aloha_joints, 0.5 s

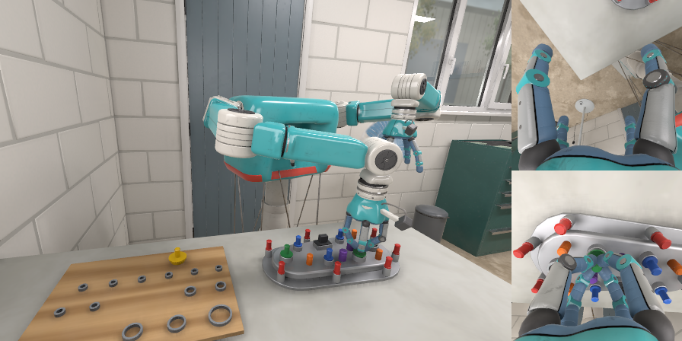R joints 81 36 -76 79 -90 83 24, 514 -125 943, -2 3 -100, -83 -56 0, 5, tips 0 -8 122, 8 0 121, 0 11 122, -11 0 122. L joints 90 46 -63 106 -80 99 -11, 412 122 1093, 0 0 -100, 0 -100 0, 126, tips 0 73 123, 73 0 123, 0 -73 123, -73 0 123. Torso joints 474. Base. Camera 812 -593 1253, -83 49 -27, 50 86 4
[1.568, 0.804, -1.096, 1.842, -1.394, 1.729, -0.188, 1.00, 0.000, 0.073, 0.123, 0.073, 0.000, 0.123, 0.000, -0.073, 0.123, -0.073, 0.000, 0.123, 1.419, 0.631, -1.329, 1.382, -1.573, 1.454, 0.425, 0.04, 0.000, -0.008, 0.122, 0.008, 0.000, 0.121, 0.000, 0.011, 0.122, -0.011, 0.000, 0.122, 0.474, 0.000, 0.000, 0.000]

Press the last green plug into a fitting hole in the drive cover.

[1.569, 0.801, -1.096, 1.834, -1.394, 1.730, -0.191, 1.00, 0.000, 0.073, 0.123, 0.073, 0.000, 0.123, 0.000, -0.073, 0.123, -0.073, 0.000, 0.123, 1.397, 0.617, -1.346, 1.362, -1.584, 1.443, 0.423, 0.00, 0.000, 0.011, 0.108, -0.019, 0.000, 0.101, 0.000, -0.016, 0.101, 0.018, 0.000, 0.100, 0.473, 0.000, 0.000, 0.000]
